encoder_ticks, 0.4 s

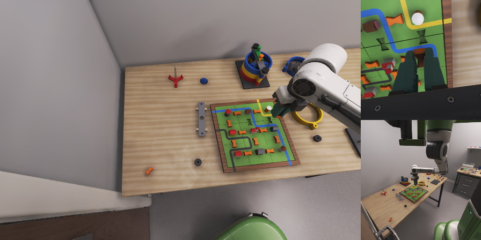R joints -66 -55 67 124 52 -96 -139, 572 -276 91, -6 3 -100, -41 -91 0, 15. Torso joints 547. Base. Head -30 65. Camera 495 164 646, 37 -21 -91, -50 -87 0
1292,1419,2813,3456,2639,957,463,15,547,0,0,2048,1707,2788

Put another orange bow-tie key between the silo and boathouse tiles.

1302,1433,2815,3445,2629,954,439,9,547,0,0,2048,1706,2787
